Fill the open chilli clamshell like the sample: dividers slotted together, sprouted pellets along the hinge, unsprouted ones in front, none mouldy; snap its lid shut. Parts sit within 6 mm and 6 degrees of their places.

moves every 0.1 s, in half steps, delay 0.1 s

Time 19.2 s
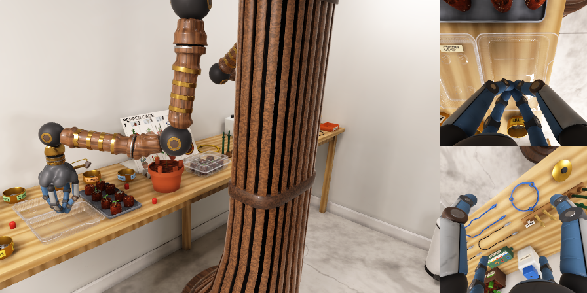C519 R581614741500600500416500555195t500390679i609500679m500609679r391500679e502553675 L362659515500600500600500501008t500513680i511500680m503485680r495498676e466592516

Lr499501500
hold
L503500501
Lt500496498i494500497
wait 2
R519498500500504500500 L513498519t500496497r499500500
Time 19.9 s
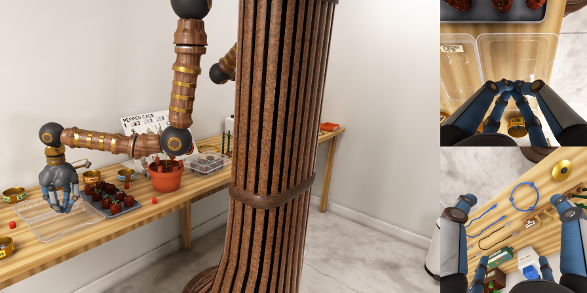C519 R581614741500600500416500555195t500390679i609500679m500609679r391500679e502553675 L362659515500600500600500501008t500513680i511501680m504485680r494498676e466592516

R537498503500508500500 L521494544t500502498i499499498m500500498r494500501
R546502504500508500500 L531492570500498500500t500511499i507499499m500491499r484500502e525502601
R546502506500508500500 L540490586t500515500i512499500m501486500r479500503e531496620
R548500505500510500500 L545490595i512500500m500488500e538490616
R547498504500510500500 L545490595498498501500t500505500i508500501m499494500r492501501e540486598
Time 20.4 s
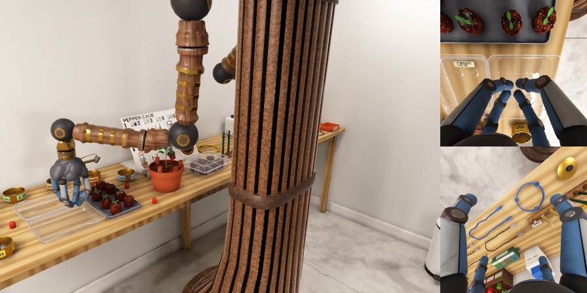C519 R590614742500600500420500559195t500390679i609500679m500609679r391500679e507553680 L367658528500600501600500502024t500523679i516500678m504479679r481498677e471592538

R549498501500510500500 L545490595t500499500m498499500e541482581
R549496501502510499500 L545490595499498498500m498501500r501501500e541482569
R547498502502508499500 L543490593t500498500e540480558
R545498502500508500500 L543492593499498498500m499502500e540480552
R545498502500510500500 L543492593t500499500e541478550
